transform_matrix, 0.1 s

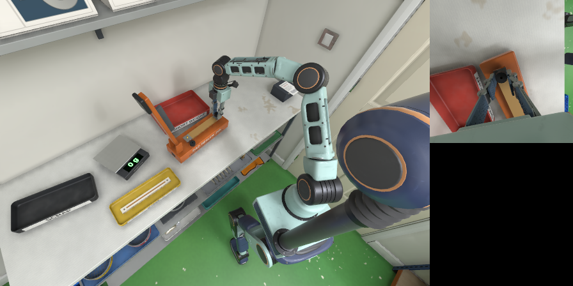R 581 163 109, 0 0 -100, -94 -35 0, 29. Base. Camera -80 452 873, 52 -23 -82, -32 -95 6
matrix: 0.353 -0.936 0.002 0.581 -0.936 -0.353 0.004 0.163 -0.003 -0.003 -1.000 0.109; gripper: 0.029
base: 0.000 0.000 0.000

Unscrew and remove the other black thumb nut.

matrix: 0.727 -0.686 0.008 0.582 -0.686 -0.727 0.001 0.163 0.005 -0.007 -1.000 0.111; gripper: 0.026
